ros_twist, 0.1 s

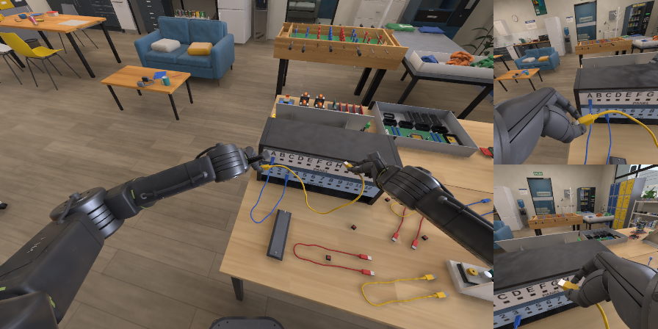R 519 -322 295, 52 43 -74, 64 -77 0, 2, tips 13 29 104, 13 51 105, 5 38 52, -9 36 47, -18 35 43. L 521 -40 294, 9 -53 -85, -98 -17 0, 1, tips 14 -30 104, 15 -49 105, 6 -38 53, -9 -36 47, -18 -35 43. Base. Head 0 48. Camera 131 1 742, 67 0 -75, 0 -100 0

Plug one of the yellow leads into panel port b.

right_twist: {linear: {x: 0.000, y: 0.000, z: 0.000}, angular: {x: 0.00, y: 0.00, z: 0.00}}
right_gripper: {position: 0.000}
right_thumb: {thumb_x: 0.000, thumb_y: 0.000, thumb_z: 0.000}
right_index: {index_x: 0.000, index_y: 0.000, index_z: 0.000}
right_middle: {middle_x: 0.000, middle_y: 0.000, middle_z: 0.000}
right_ring: {ring_x: 0.000, ring_y: 0.000, ring_z: 0.000}
right_little: {little_x: 0.000, little_y: 0.000, little_z: 0.000}
left_twist: {linear: {x: 0.000, y: 0.000, z: 0.000}, angular: {x: 0.00, y: 0.00, z: 0.00}}
left_gripper: {position: 0.000}
left_thumb: {thumb_x: 0.000, thumb_y: 0.000, thumb_z: 0.000}
left_index: {index_x: 0.000, index_y: 0.000, index_z: 0.000}
left_middle: {middle_x: 0.000, middle_y: 0.000, middle_z: 0.000}
left_ring: {ring_x: 0.000, ring_y: 0.000, ring_z: 0.000}
left_little: {little_x: 0.000, little_y: 0.000, little_z: 0.000}
cmd_vel: {linear: {x: -0.055, y: 0.218}, angular: {z: -0.01}}
head: {pan: 0.00, tilt: 0.00}
